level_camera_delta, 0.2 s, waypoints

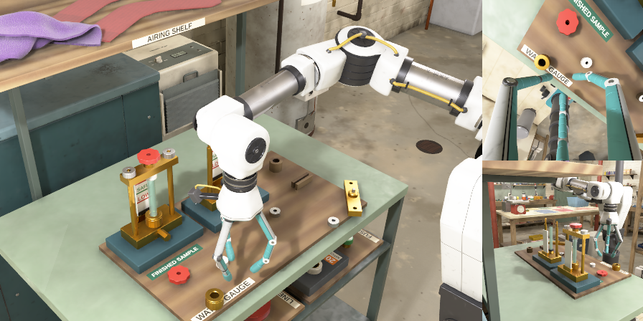R 11 819 836, 0 100 0, 58 0 82, 48, tips 0 -31 200, 27 15 200, -26 15 199. Base. Camera 889, 1 56 83, 100 -2 0

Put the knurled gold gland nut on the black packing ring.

R503499503500500500499t500500500i500500500m500500500 B500510500
